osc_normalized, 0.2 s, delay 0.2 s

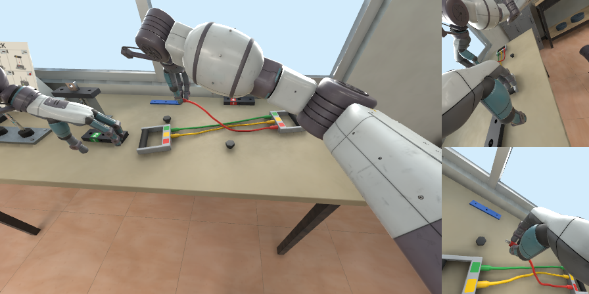R 846 133 132, 2 0 -100, 99 -17 2, 8, tips 21 43 153, 29 72 154, 6 71 155. L 633 363 90, 4 -12 -99, -21 97 -13, 83, tips 22 -6 153, 30 -110 154, 6 -110 154. Base. Camera 257 -3 440, 71 -2 -71, -3 -100 0

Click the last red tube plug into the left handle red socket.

[-0.230, -0.036, -0.113, -0.002, 0.004, 0.166, 1.00, 0.000, 0.000, 0.000, 0.000, 0.000, 0.000, 0.000, 0.000, 0.000, 0.068, -0.110, -0.028, 0.000, 0.000, 0.000, -0.40, 0.000, 0.000, 0.000, 0.000, 0.000, 0.000, 0.000, 0.000, 0.000, 0.000, 0.000, 0.000]
